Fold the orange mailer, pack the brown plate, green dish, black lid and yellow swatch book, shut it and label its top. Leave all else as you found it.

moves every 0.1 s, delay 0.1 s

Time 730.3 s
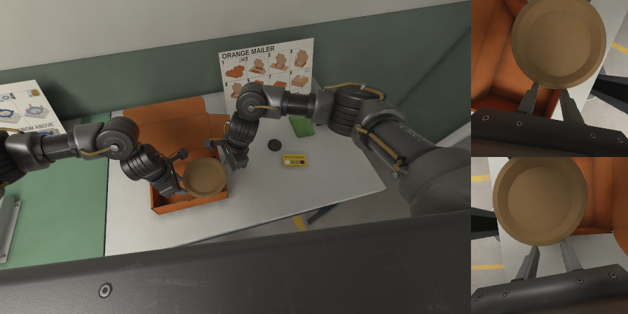C560 R492666335477597491462500592039e566589334 L454666319523597510539500408040e379586301 E493560

B504500516
B504500515
B504500514
B504500513
B503500512
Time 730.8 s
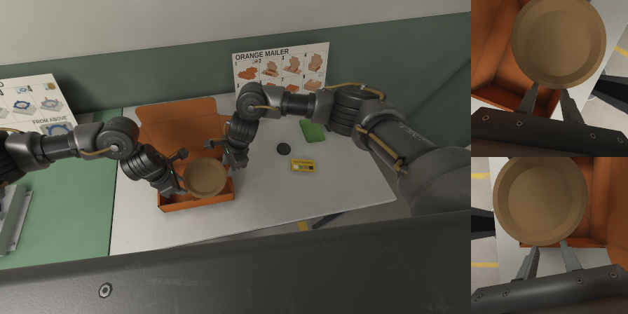C560 R492666335477597491462500592039e567589333 L454666319523597510539500408040e380586301 E493560

B503500511
B503500509
B502500508
B501500506
B501500504
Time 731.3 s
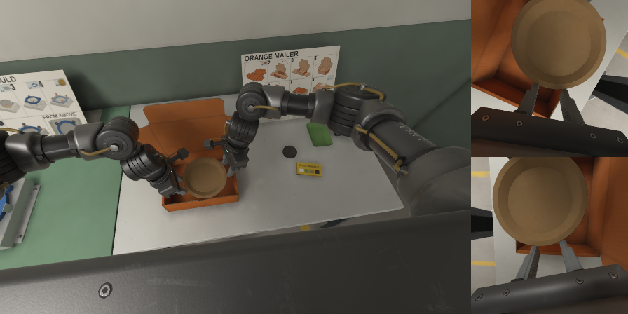C560 R492666335477597490462500592039e566589333 L454666319523597510539500408040e380586301 E493560

B501500502
hold
B501500502
B501500504
B501500506
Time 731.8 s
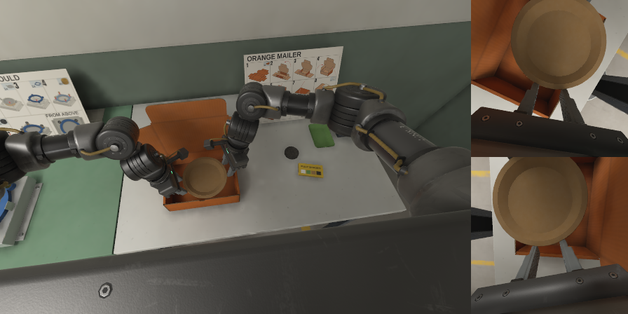C560 R492666335477597491462500592039e566589333 L454666319523597510539500408040e379586301 E493560

B502500508
B503500511
B504500513
B504500515
B504500516
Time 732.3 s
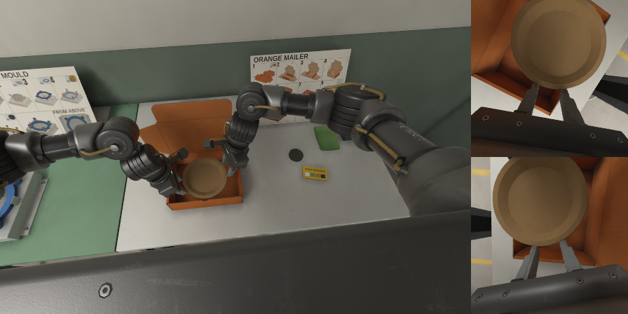C560 R492666335477597491462500592039e566589333 L454666319523597510539500408040e380586301 E493560

B504500517
B505500517
B505500517
B505500517
B504500516
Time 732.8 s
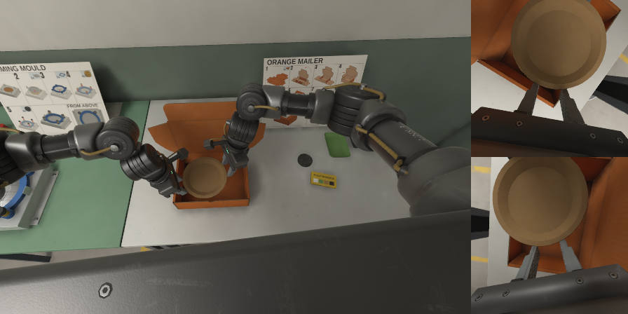C560 R492666335477597491462500592039e566589334 L454666319523597510539500408040e379586301 E493560

B504500515
B504500514
B504500512
B503500510
B502500507
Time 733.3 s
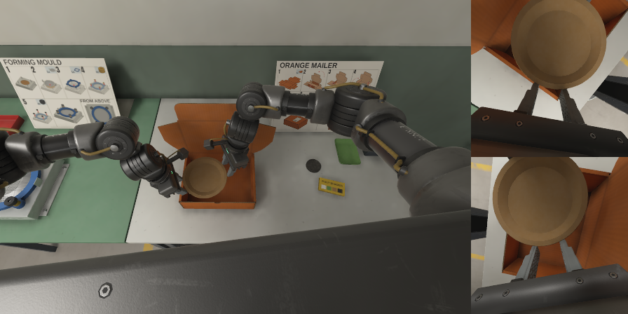C560 R492666335477597491462500592039e567589333 L454666319523597510539500408040e380586301 E493560

B501500505
hold
B501500503
B501500505
B501500505
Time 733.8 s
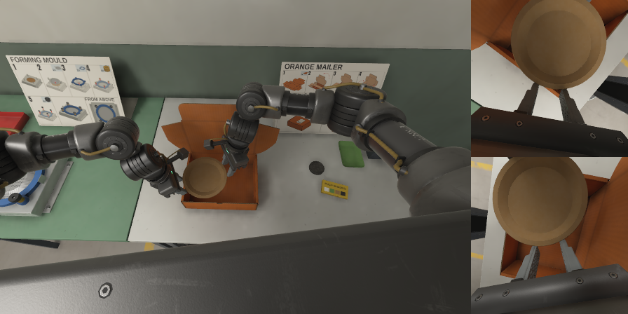C560 R492666335477597491462500592039e566589333 L454666319523597510539500408040e379586301 E493560

hold
hold
R497499498
hold
hold
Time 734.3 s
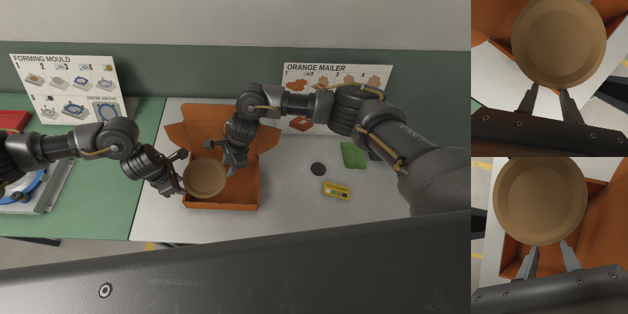C560 R492666335477597491462500592039e566589333 L454666319523597510539500408040e380586301 E493560

hold
R508503499499507501500e513497501 L512502511500508499500
R520506499499514501500e527498499 L520505521500515499500
R528508500500518501500 L527507528501520499500
R527509500500518502500 L528508527501520499500
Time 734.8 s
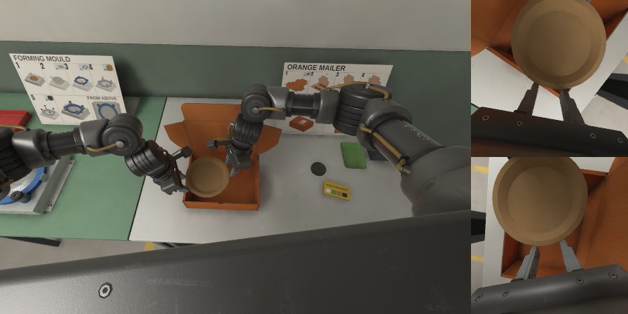C560 R499668335476597494476500597039e575589332 L460668325524597506525499403040e386586305 E493560

R523512499500516501500 L525512524501517500500
R517517499500514499500 L521517519500514501500
R508525499500508496500 L514525512500509503500
R502533500500503494500 L508532505500504505500
R498536500500500495500 L504537502500501505500
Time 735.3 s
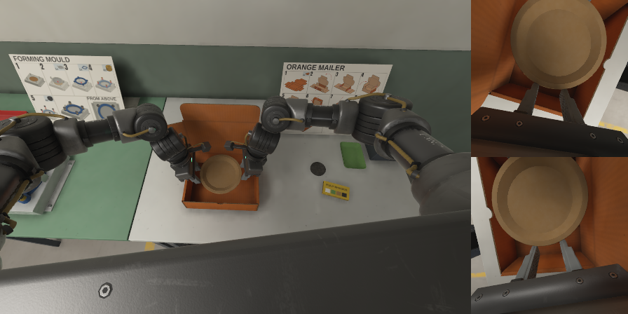C560 R507678335480598499495500600039e579595328 L466678333520598500506499400040e399590311 E493560

R497536500501499496500 L504537500500501504500
R497532499501499497500 L504533500501501503500
R498527499 L504527499501500502500
R497521499500500499500 L504521499500500501500
R497517499 L504517499
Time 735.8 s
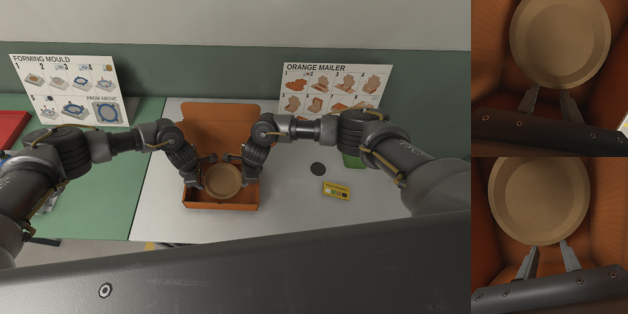C560 R508692335486599499495500600039e573601325 L467692333514599500506500400040e407597310 E493560

R496510500 L503510500
hold
hold
hold
R503500499 L498501499
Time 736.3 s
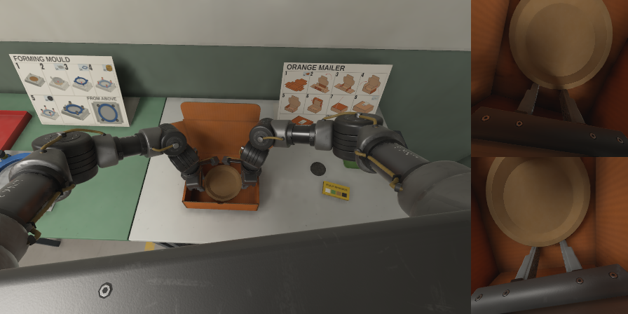C560 R507696335487599499495500600039e572603325 L466695333513599500506500400040e408599309 E493560

R508499500 L494500499
R511491500500500501500 L490494499e488493500
R508480500500500502500 L491486499500500499500e486489502
R505468501500500504500 L494475499
R503458500500499506500 L497467499501500497500
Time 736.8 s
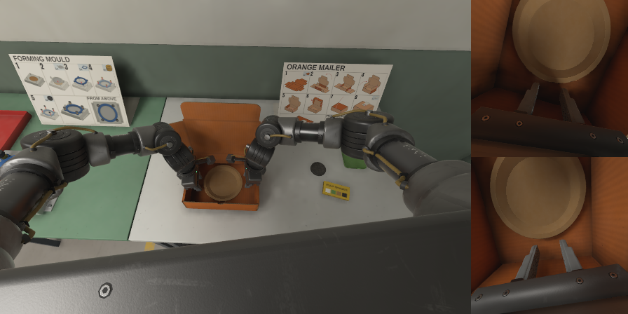C560 R511689335484599499495500600039e579600325 L463691332514599500506499400040e403595309 E493560

R504449499499500510500 L498456500501500493500
R506447497499502512504 L497451501501500489500
R510458496498514511500 L490449503500501484500
R514474493496526507506 L481453506500501481500
R518488492494536504500 L469463510500502478500
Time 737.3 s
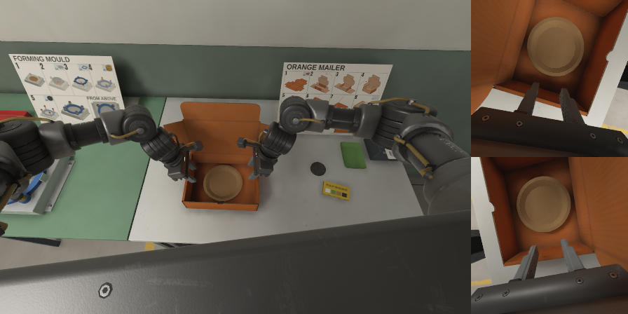C560 R515668333468595503517503599045e595593324 L458666334537593502505500400040e384586305 E493560

R519495491494539502503 L461472514501502476500
R521499492494540501500 L455479516501502475500e455488464
R524500492494539501505 L454480516501502476500e466490470
R532501493495535501500 L455479517501502476500e475491475
R541503494497529500507 L458480515501502477500
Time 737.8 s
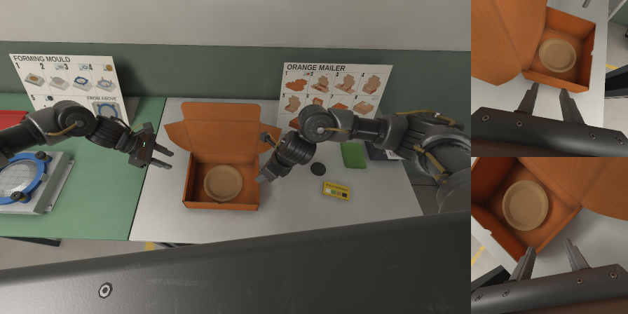C560 R526667330471595513568511572053e608595317 L440657341567574500501499400040e365581290 E493560

R551505496498521499500 L472486510501501485500
R557507498499516498507
R561507501499514498500e544483471
R562506504499513497507 L501500500500500500500
R560504511499513497500
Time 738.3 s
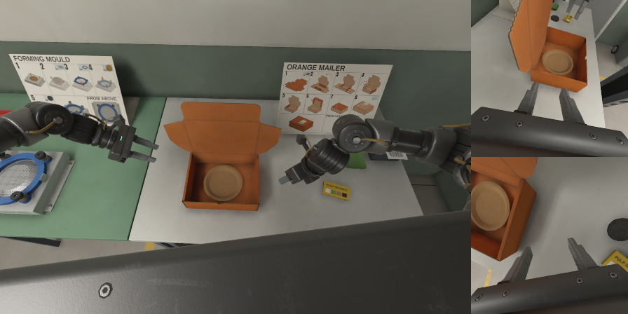C560 R553670329479596518587510549074e627590304 L432653343576565500500500400040e362580288 E493560

R558502518499513497506
R556499524500513498500
R555498527500513498507 L500500500
R555498528499513498500
R555497529499514497507
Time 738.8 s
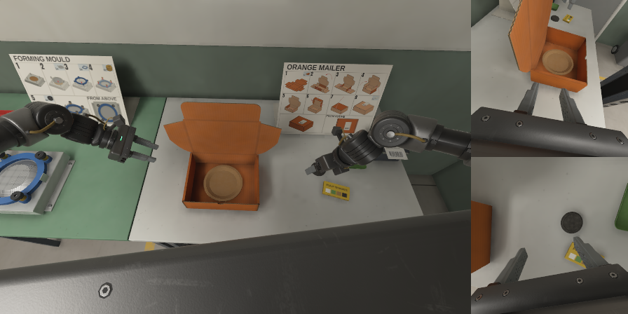C560 R583670341487597521596507526093e638581294 L432653343576564500500500400040e363580288 E493560

R555497529499514497500
R553497529500513497506
R554497529500513497500
R554497528500513497507e502491502
R555498528499513497500e500492505
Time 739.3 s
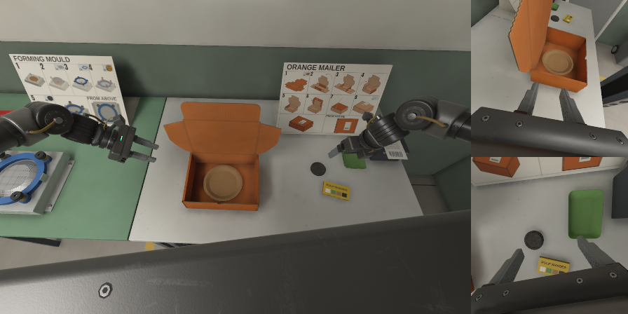C560 R607669354496598521600503506107e641576292 L432653343576564500500500400040e363580288 E493560

R553501527499513497500e497496507
R544513523500511498500e493505509
R532526517500508498500
R517538509
R506540503
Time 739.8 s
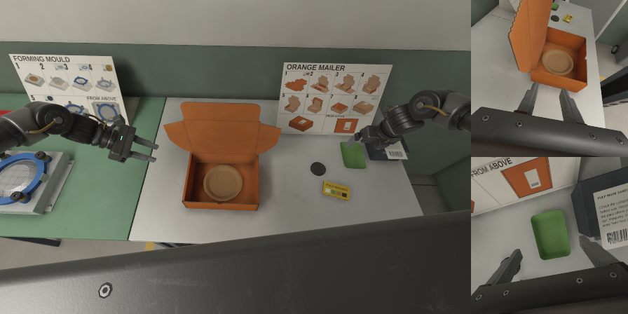C560 R626677363502598520600500491107e637579297 L432653343576565500501500400040e363580288 E493560

R500528500
R498512499
hold
hold
hold
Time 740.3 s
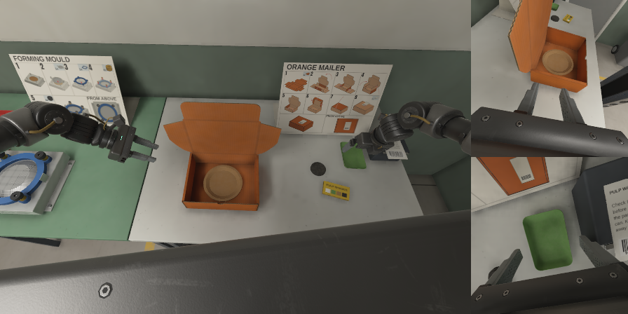C560 R626684363502598521600500491107e635583298 L432653343576564500500500400040e363580288 E493560

hold
hold
R499501501 L500501500
L500501500
L500501500
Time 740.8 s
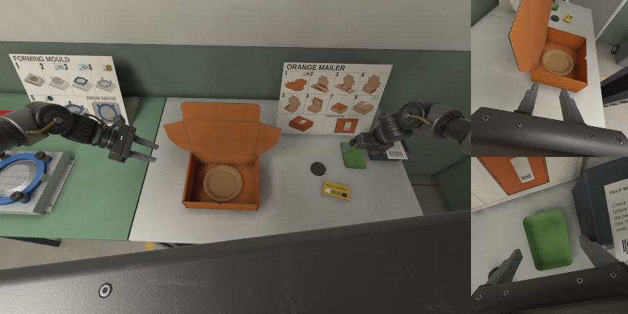C560 R626684364502598521600500491107e635583298 L432653343576564500500500400040e363580288 E493560

hold
hold
R499510500500500500503 L500500500
R498519500
R497523500
R499518501
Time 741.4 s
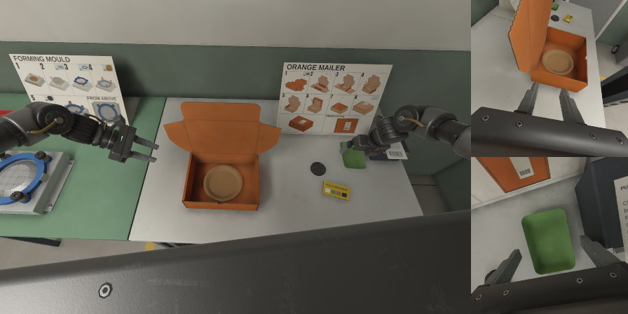C560 R625690364502598521600500491110e632587299 L432654344576564500500500400040e363580288 E493560

R500516500
R500513500501500500472
R499509499
R500505500
R500502500
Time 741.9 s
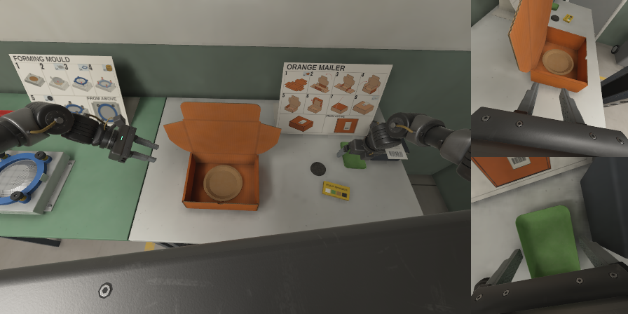C560 R625695364502598521600500491091e629590300 L432654344576564500500500400040e363580288 E493560

hold
hold
hold
hold
R500500500499500500497
hold
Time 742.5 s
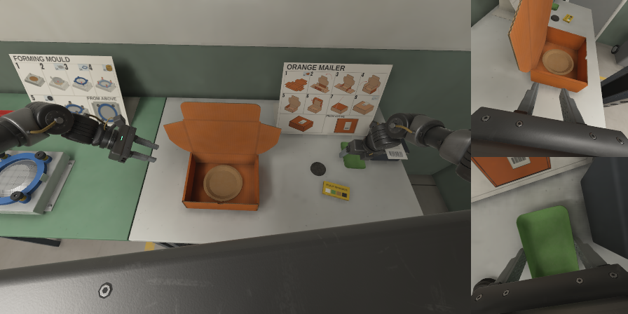C560 R625696364502598521600500491084e629590300 L432654344576564500500500400040e363580288 E493560

hold
hold
R500481500
R500462500
R501448500
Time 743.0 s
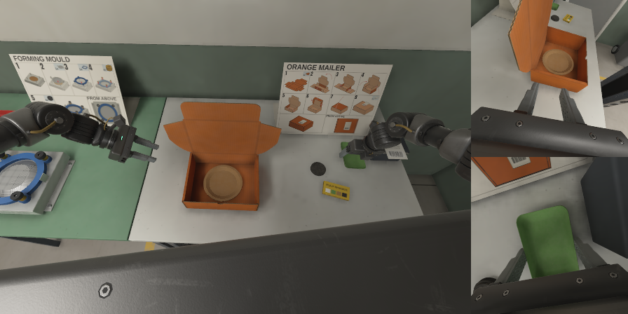C560 R625692364502598521600500491084e632586299 L432654343576564500500500400040e363580288 E493560

R498449498500499500500e520469493
R489453493500498501500
R476461488500496502500
R461476481500493502500
R451491475500491502500
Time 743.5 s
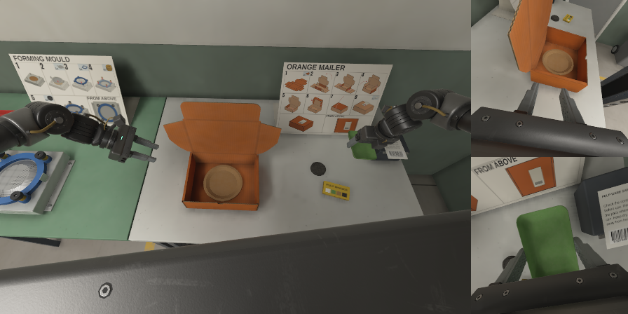C560 R619670361500598521600501494084e640575294 L432653344576564500500500400040e363580288 E493560

R445500471500491503500
R445502470500491503500
R445502470500490503500
R444503470500490503500e493509505
R444503470500490503500
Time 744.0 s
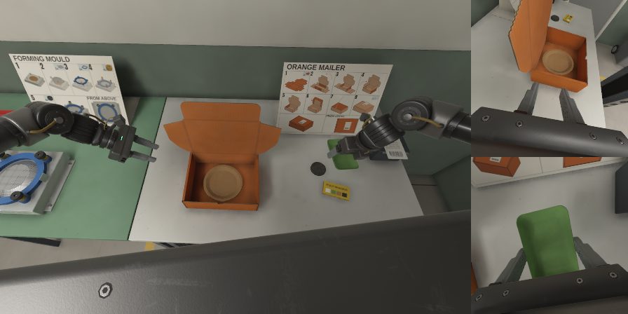C560 R593669347493597521599505510084e639579294 L432653344576564500500500400040e363580288 E493560

R444502471500490503500
R445502471500490503500
R445502471500491503500
R443501474500491503500
R441499480500490503500
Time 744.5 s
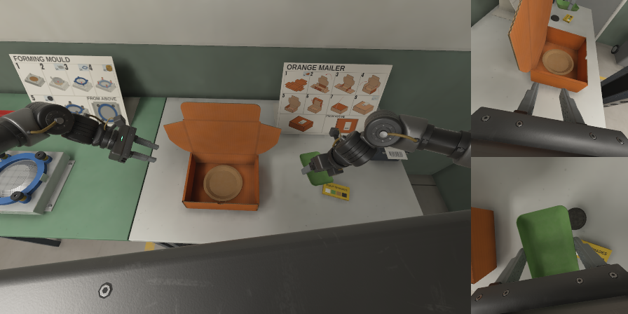C560 R563671332485597520596510527084e631588300 L432654344576564500500500400040e363580288 E493560

R439496488500490503500e463518528
R438495495500491503500e458514532
R438493498500491503500
R437493500500491503500
R438494501500493502500e446505533
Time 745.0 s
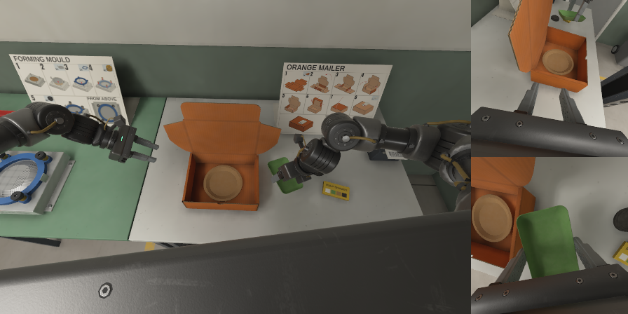C560 R536669329477596517590514541084e610596314 L432654343576565500500500400040e363580288 E493560

R439496503500495501500e442499533
R439498505e439499529
R438499506e437496526
R438500506e437493523
R441500507501501500500e439493516
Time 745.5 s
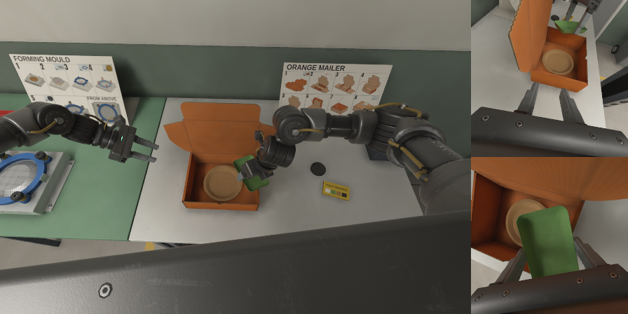C560 R503667332475596516587515546084e581594328 L432654343576564500500500400040e363580288 E493560

R450506506500504499500
R460512505500507498500
R476519503500513496500
R490522502500517495500
R499524501500520494500
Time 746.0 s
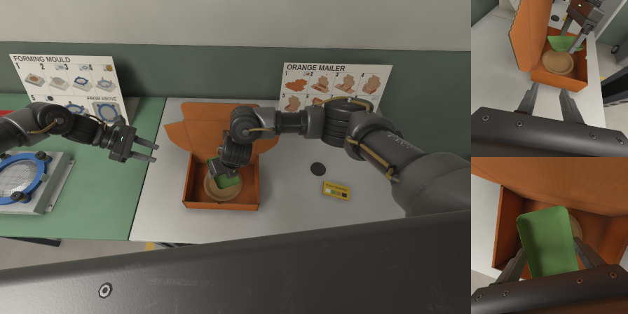C560 R486674334483597519594511532084e559597329 L432654344576564500500500400040e363580288 E493560

R502525501500520493500
R503525499500520493500
R503523499499520494500
R502520500500514496500
R501519500500507498500
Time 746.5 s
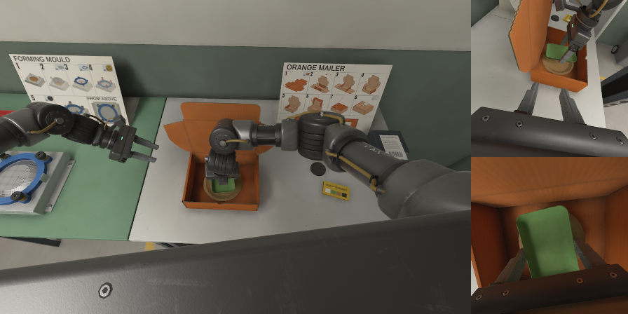C560 R487685334498598521600501502084e547603323 L432654344576564500500500400040e363580288 E493560

R501518500500502499500
R501517500
R501510500
R500504500
hold
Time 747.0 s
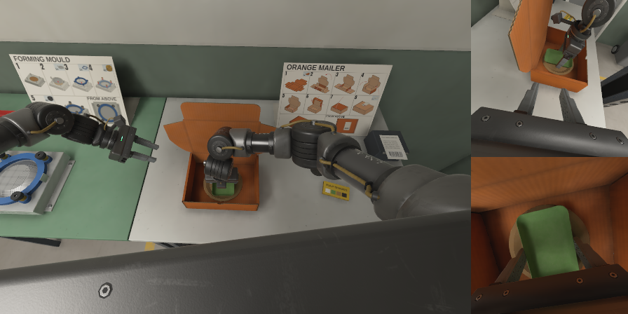C560 R488692334500598521600500499084e546605321 L432654344576565500500500400040e363580288 E493560

hold
R500500500500500500518
R500499500
R500498500
R500495500
R501483499
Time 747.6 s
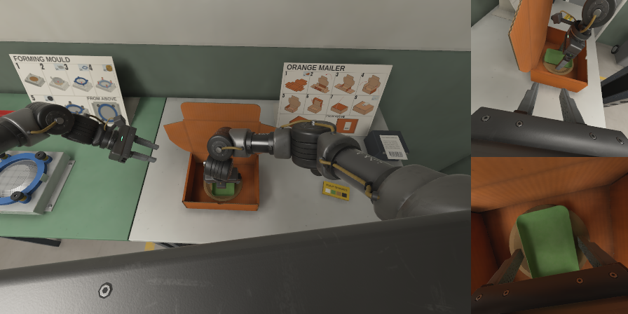C560 R488691334501598521600500499102e546605321 L432654344576564500500500400040e363580288 E493560

R502472499500498501500
R502467499501486504500
R502468498501472507500
R505470496502463509500
R509470495502461509500
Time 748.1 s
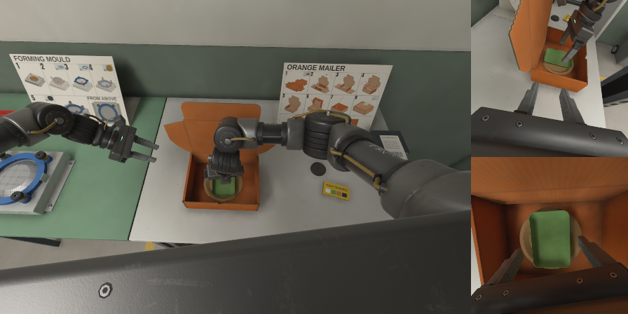C560 R489677333487597520595507529102e558600327 L432654344577564500500500400040e363580288 E493560

R522474494502461507500
R534479494503462505497
R547487494504465503500e568485498
R555494494504468501500e569485492
R560497494505469500500e569485486
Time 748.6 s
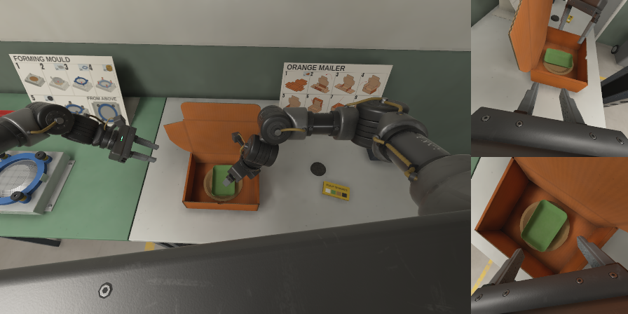C560 R506668331470594512561510578099e588593327 L432654343576564500500500400040e363580288 E493560

R561499494505470500500
R561501495504478499500
R562503497502487498497
R561505498500496497500
R561506500500503497500
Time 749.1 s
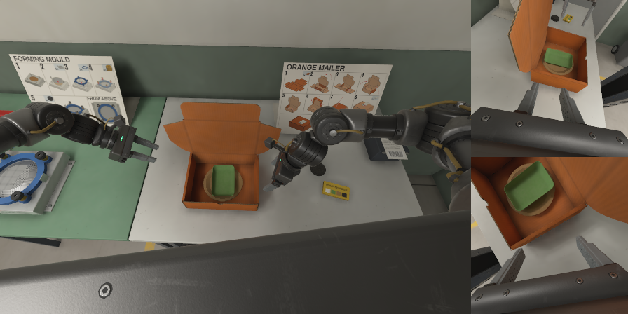C560 R535668328469595507534504594096e616587316 L432654344576564500500500400040e363580288 E493560

R561507502500506496500e541485472
R561508506500507496500e536483474
R558508515499507496500
R555508524499507496497
R552507532500507496500
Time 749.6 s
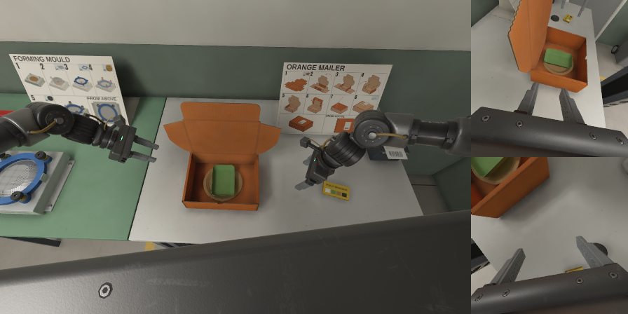C560 R564672333476597509544503590096e632579304 L432654344576564500500500400040e363580288 E493560

R549507536500507496495
R548510536500507496500
R544515533500507497491
R531526522500505498500
R517533512
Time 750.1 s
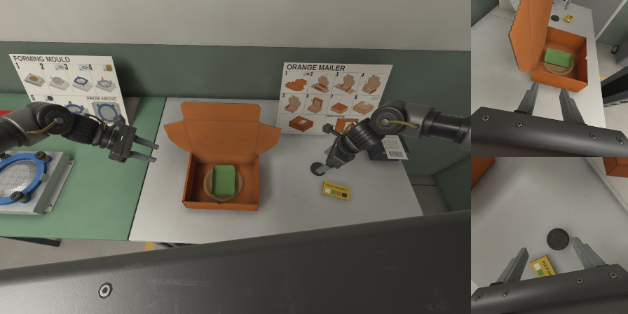C560 R586679349482598511554501584082e634579302 L432654344576565500501500400040e363580288 E493560

R505525504
R501512501
hold
hold
hold
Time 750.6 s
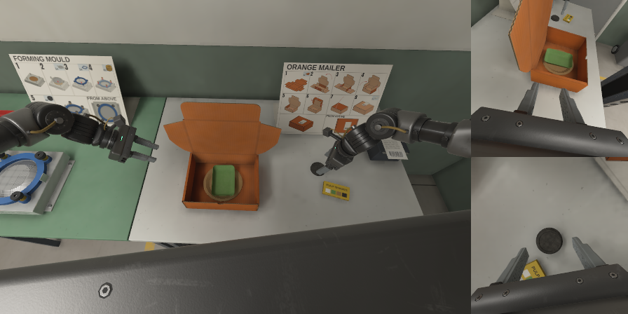C560 R587685350482598511554500584082e632582303 L432654344576564500500500400040e363580288 E493560

hold
R499510500
R498519499e492508505
R497522498
R498517500
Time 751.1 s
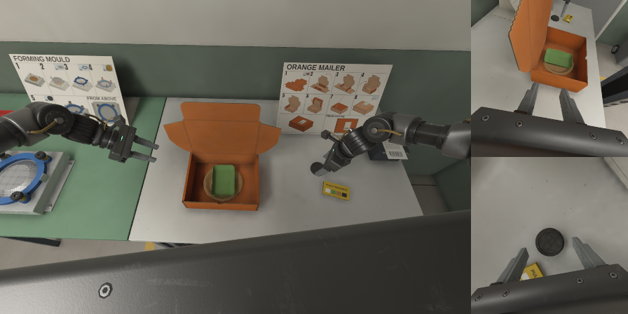C560 R586691349482598511554500584082e630585304 L432654344576564500500500400040e363580288 E493560

R499515500
R500514500500500500470
R500510499
R501505500
hold
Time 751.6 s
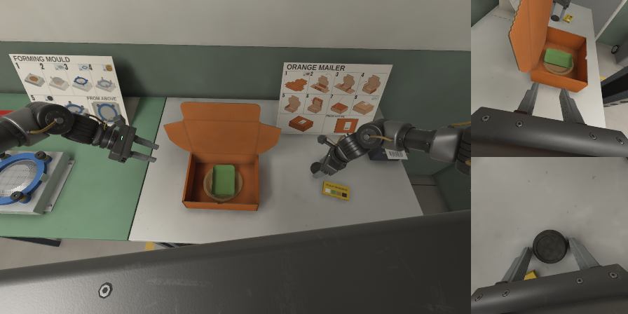C560 R586697349482598511554500584061e627588304 L432654344576564500500500400040e363580288 E493560

hold
R500500500
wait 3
R500500500500500500497
hold
hold
R500482500
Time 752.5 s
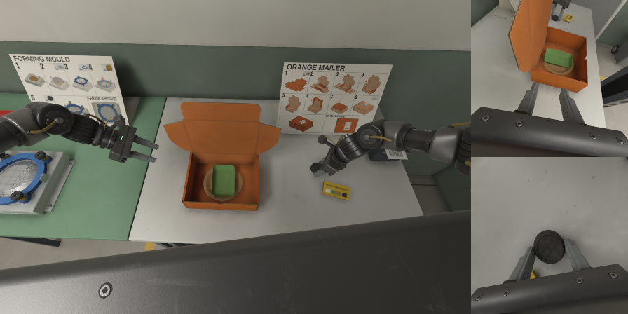C560 R586697349482598511554500584054e627588304 L432654344576564500500500400040e363580288 E493560

R499464500
R497451499
R493454493
R481463484500497501500
R468473475500495502500
